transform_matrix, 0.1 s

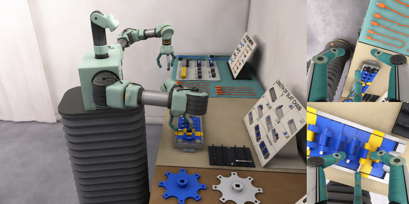R 408 -47 60, 31 3 -95, -39 -91 -15, 66, tips 0 -41 143, 35 20 143, -36 21 143. L 388 464 213, 0 0 -100, 83 56 0, 72, tips 0 44 146, 38 -22 147, -38 -22 146. Base. Camera 173 -1205 807, 6 89 -45, 100 -9 -4
right matrix: 0.869 -0.386 0.308 0.408 -0.414 -0.910 0.029 -0.047 0.269 -0.153 -0.951 0.060; gripper: 0.066; thumb: 0.000 -0.041 0.143; index: 0.035 0.020 0.143; middle: -0.036 0.021 0.143
left matrix: -0.564 0.826 -0.004 0.388 0.826 0.564 -0.001 0.464 0.001 -0.004 -1.000 0.213; gripper: 0.072; thumb: 0.000 0.044 0.146; index: 0.038 -0.022 0.147; middle: -0.038 -0.022 0.146
base: 0.000 0.000 0.000

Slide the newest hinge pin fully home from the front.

right matrix: 0.869 -0.386 0.310 0.421 -0.415 -0.909 0.030 -0.049 0.270 -0.154 -0.950 0.059; index: 0.036 0.020 0.143; middle: -0.035 0.021 0.143
left matrix: -0.564 0.826 -0.004 0.388 0.826 0.564 0.000 0.464 0.002 -0.004 -1.000 0.213; middle: -0.037 -0.022 0.146
